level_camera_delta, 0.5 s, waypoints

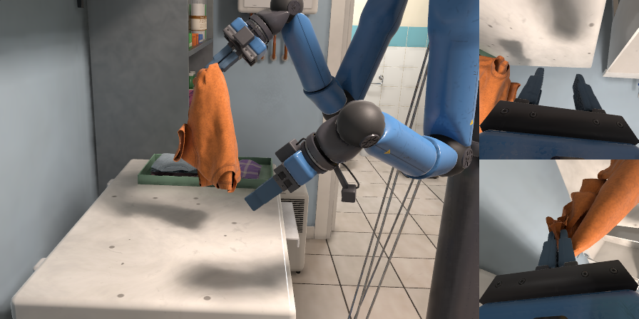R -58 122 1110, -74 64 -21, 67 67 -30, 7. L 46 313 824, -67 68 30, -41 0 -91, 52. Base. Camera 502, 1 29 96, 100 -2 0

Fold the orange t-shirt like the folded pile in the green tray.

R526512563483525489501 L500500500 B500500500
